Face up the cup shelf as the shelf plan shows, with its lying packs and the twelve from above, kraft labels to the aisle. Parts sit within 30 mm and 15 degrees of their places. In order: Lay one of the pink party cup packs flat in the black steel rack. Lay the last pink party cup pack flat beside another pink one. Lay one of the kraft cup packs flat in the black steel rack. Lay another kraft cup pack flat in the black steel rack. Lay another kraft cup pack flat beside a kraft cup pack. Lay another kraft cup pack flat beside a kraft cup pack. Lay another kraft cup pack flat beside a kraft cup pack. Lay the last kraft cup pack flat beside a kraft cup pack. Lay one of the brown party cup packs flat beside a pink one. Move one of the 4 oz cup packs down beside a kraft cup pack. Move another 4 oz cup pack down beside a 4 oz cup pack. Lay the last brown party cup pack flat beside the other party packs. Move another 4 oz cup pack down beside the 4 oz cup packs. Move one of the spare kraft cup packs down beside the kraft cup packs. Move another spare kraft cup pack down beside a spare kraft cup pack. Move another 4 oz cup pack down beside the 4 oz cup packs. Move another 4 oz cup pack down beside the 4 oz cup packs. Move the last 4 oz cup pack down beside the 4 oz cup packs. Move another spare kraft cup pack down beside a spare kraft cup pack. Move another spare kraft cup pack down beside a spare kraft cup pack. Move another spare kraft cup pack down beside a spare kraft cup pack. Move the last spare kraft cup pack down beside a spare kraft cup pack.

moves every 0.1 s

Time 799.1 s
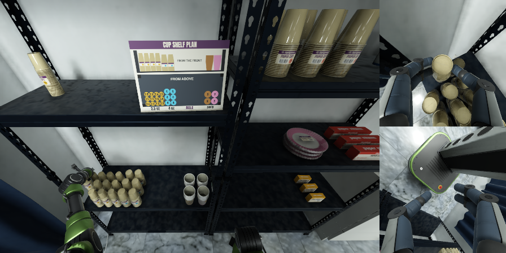C537 R544712277471585456450448431043t500469645i512530647m488530646e559654203 L334700379440571536552500585033t500525644i512475646m488474646e414648279 E500538

L501532499
L501529499
L501525499
L501522499
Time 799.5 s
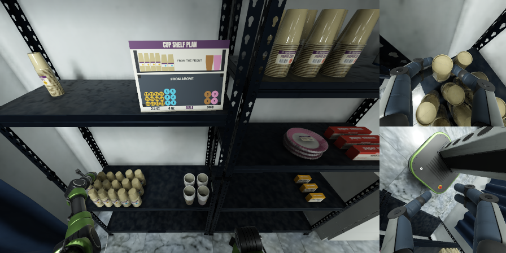C537 R544712277471585456450448431043t500469645i512530647m488530646e559654203 L334710379439571537552500585033t500525644i512475646m488474646e412646281 E500538

L501517499
L501514499
L501512499
L501510499t500490497i500507499m500510497
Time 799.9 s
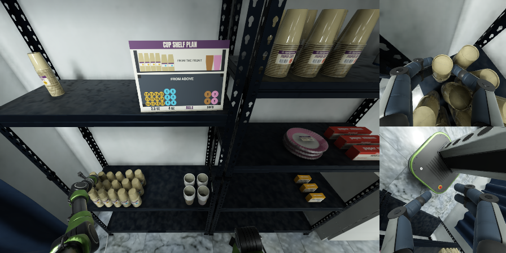C537 R544712277471585456450448431043t500469645i512530647m488530646e559654203 L334717379440571537552500585033t500525644i512475646m488474646e410644283 E500538

L501506499t500497499i500502499m500503499
L501502499t500501500i500499500m500499500
Lt500502500i500498500m500498500
Lt500503500i500497500m500497500
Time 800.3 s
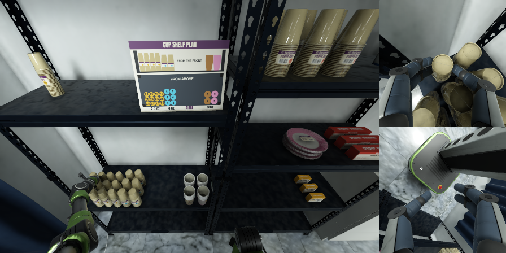C537 R544712277471585456450448431043t500469645i512530647m488530646e559654203 L334719379439571537552500585037t500527644i512473647m488473646e409643284 E500538

Lt500504500i500496500m500496500
hold
Lm500499500
Li500498500m500499500
Lt500502501
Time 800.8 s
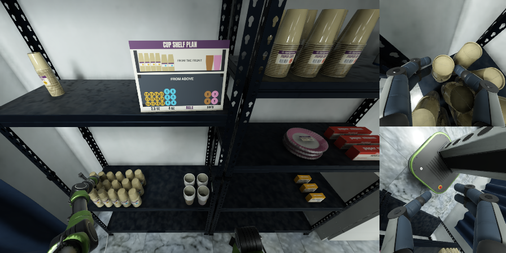C537 R544712277471585456450448431043t500469645i512530647m488530646e559654203 L334719379440571537552500585044t500530644i512470647m488469646e409643284 E500538

hold
Lt500502501
Lm500499501
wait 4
L500498500
hold
hold
L501499500
hold
hold
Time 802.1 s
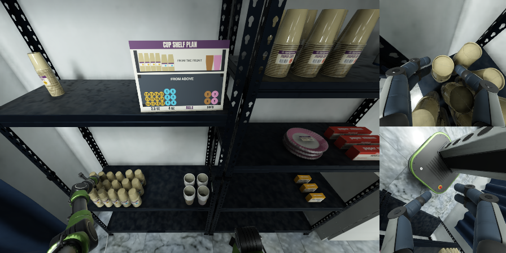C537 R544712277471585456450448431043t500469645i512530647m488530646e559654203 L334719380440571536552500585047t500533645i512468647m488468647e409643284 E500538

hold
L504489498
L508479495
L513468493
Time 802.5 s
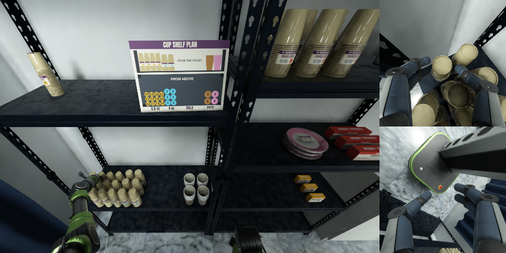C537 R544712277471585456450448431043t500469645i512530647m488530646e559654203 L335717379440571537552500585047t500533645i512468647m488468647e411645282 E500538

L515461491t500504500i500496500m500496500
L518452489502501500500t500505500i500495500
L519445487503502500500t500504500
L516438484503503500500
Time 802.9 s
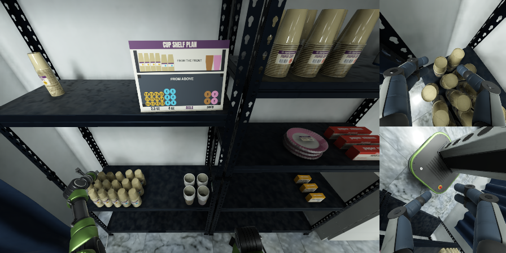C537 R544712277471585456450448431043t500469645i512530647m488530646e559654203 L340702376440570538553499585055t500537645i512465647m488465647e419652273 E500538

L511434482503503500500
L506432480503503499500
L503433479503503499500
L501432478503503499500
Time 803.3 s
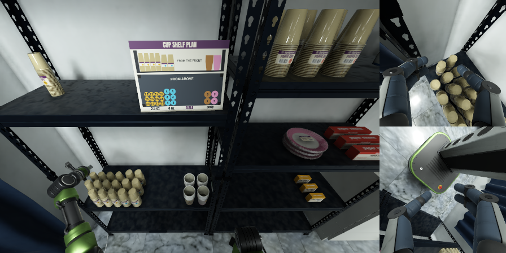C537 R544712277471585456450448431043t500469645i512530647m488530646e559654203 L343677369443569544557495582056t500537645i512464647m488464647e422655268 E500538

L500433477503503500500
L501433477503503500500
L500433477503503500500
L500433477503503500500
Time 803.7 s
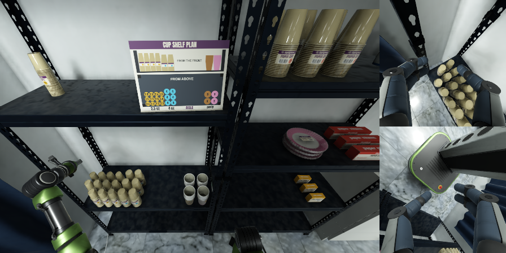C537 R544712277471585456450448431043t500469645i512530647m488530646e559654204 L343655362444568548559492580056t500537645i512464647m488464647e420655266 E500538

L500433476503503500500
L501434476502503500500
L501433476502503500500
L501434476502502500500
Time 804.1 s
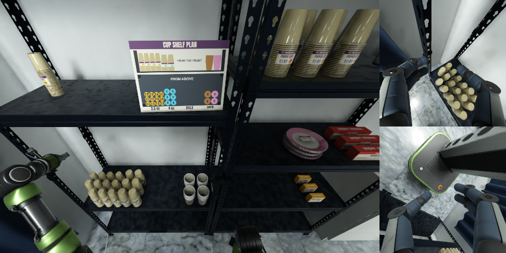C537 R544712277471585456450448431043t500469645i512530647m488530646e559654204 L343632355446566552562490578056t500537645i512464647m488464647e414652268 E500538

L501433475502502501500
L501433475502502501500
L502433476502502501500
L502433477502502501500
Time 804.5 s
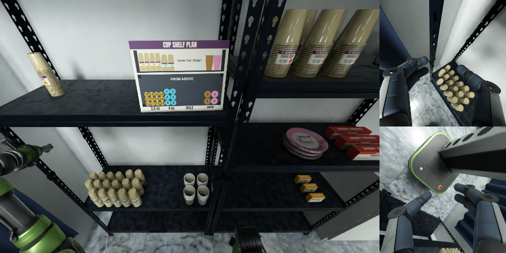C537 R544712277471585456450448431043t500469645i512530647m488530646e559654204 L344610347447565555564488576056t500537645i512464647m488464647e404647272 E500538

L503433478502502501500
L504433479502502501500
L505432482502502501500
L505431488502502501500
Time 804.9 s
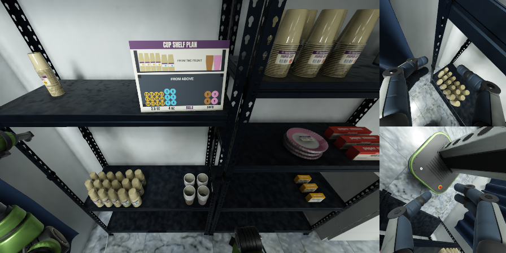C537 R544712277471585456450448431043t500469645i512530647m488530646e559654204 L345588340447563558566487574056t500537645i512464647m488464647e392636276 E500538

L506431495502502501500
L507432505502502501500
L508434515502502501500
L510439528501503500500
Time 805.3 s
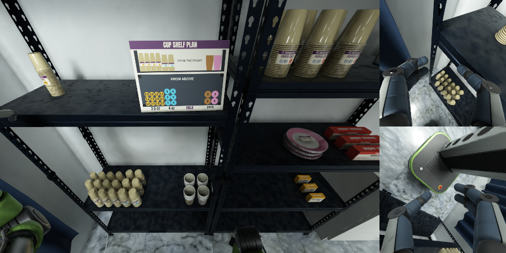C537 R544712277471585456450448431043t500469645i512530647m488530646e559654204 L346565343448561560568487572056t500537645i512464647m488464647e380620285 E500538

L511444538500503500500
L512449545499504500500
L514452549499504500500
L515454550498503500500
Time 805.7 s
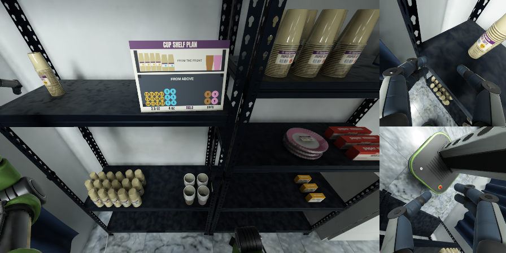C537 R544712277471585456450448431043t500469645i512530647m488530646e559654203 L350550356451562561571487570056t500537645i512464647m488464647e379602298 E500538

L516455551497503501500
L518455551496503501500
L520455550494503501500
L521456548493503501500
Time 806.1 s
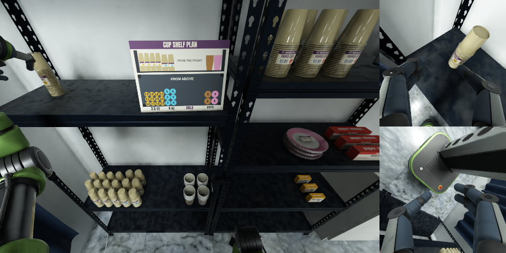C537 R544712277471585456450448431043t500469645i512530647m488530646e559654203 L356534376453566559573492568056t500537645i512464647m488464647e384583311 E500538

L520457545492503502500
L518463539493503502500
L514470531494503502500
L509481519496502502500
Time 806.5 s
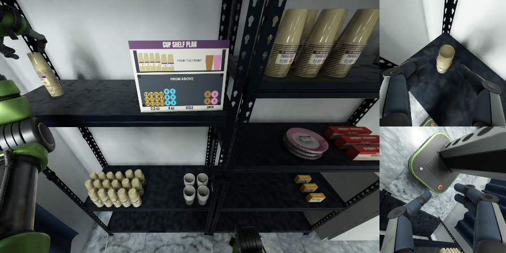C537 R544712277471585456450448431043t500469645i512530647m488530646e559653203 L361522389454570554576499565056t500537645i512464647m488464647e392564318 E500538

L505489509
hold
hold
hold
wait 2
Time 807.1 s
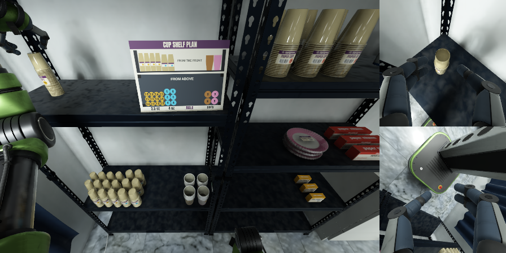C537 R544712277471585456450448431043t500469645i512530647m488530646e559653203 L362521391454570554576500565056t500537645i512464647m488464647e394560319 E500538

hold
hold
L502499497
hold
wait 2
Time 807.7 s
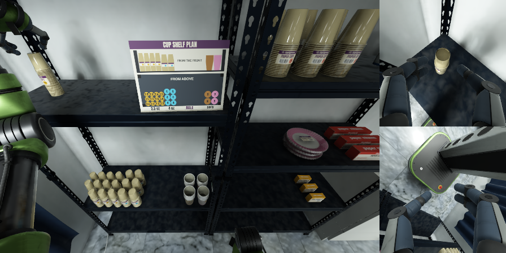C537 R544712277471585456450448431043t500469645i512530647m488530646e559653203 L362521390454570554576500565056t500537645i512464647m488464647e394560319 E500538

L497505503
L493511508
L490516512
L490517512500500499500
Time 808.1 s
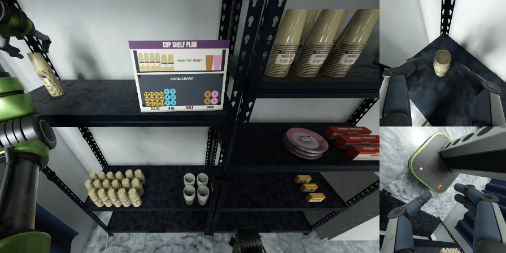C537 R544712277471585456450448431043t500469645i512530647m488530646e559653203 L359525394454571554576500565056t500537645i512464647m488464647e393562319 E500538

L491516511
L492513509t500496500i500504500m500505500
L494510507t500495500i500505500
L496508505t500499500i500501500m500501500
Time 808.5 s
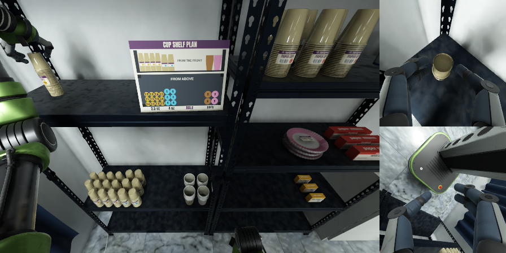C537 R544712277471585456450448431043t500469645i512530647m488530646e559653203 L356529397455571554576500565051t500534646i512466647m488467647e393564319 E500538

L498504503t500495499i500504499m500504499
Lt500498500i500502500m500501500
Lt500494499i500504499m500505499
Lt500498500i500502500m500503500
Lt500496500i500504500m500505500
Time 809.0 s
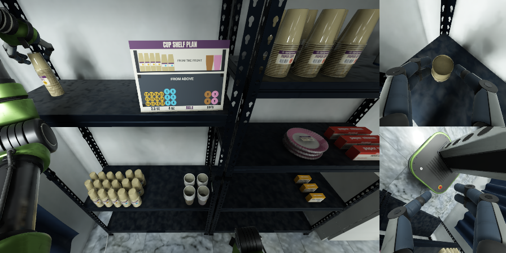C537 R544712277471585456450448431043t500469645i512530647m488530646e559653203 L355531398454571554576499565041t500529645i512470646m488472646e393565319 E500538

Lt500496501i500504501m500504501
Lm500505500
Lt500501500i500504500m500500499
Li500505500
